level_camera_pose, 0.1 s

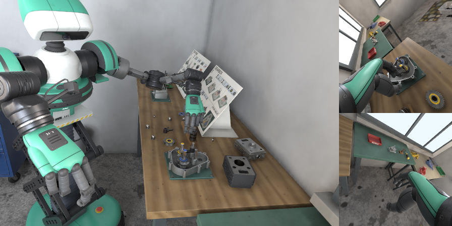R -164 351 345, 0 100 1, 86 1 -52, 58, tips 15 10 125, 24 83 125, 6 84 126, -10 40 66, -22 39 59. L 116 450 813, -2 100 0, -7 0 100, 25, tips 15 -27 124, 24 -67 126, 7 -67 125, -10 -40 66, -22 -39 59. Base. Camera 574, 4 43 90, 100 -10 0
R459588336500600501586501448058t500500500i500500500m500500500r500500500l500500500 L529612453498600500493500600025t500500500i500500500m500500500r500500500l500500500 B500500500

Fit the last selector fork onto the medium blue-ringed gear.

L526614460498600500509500600025
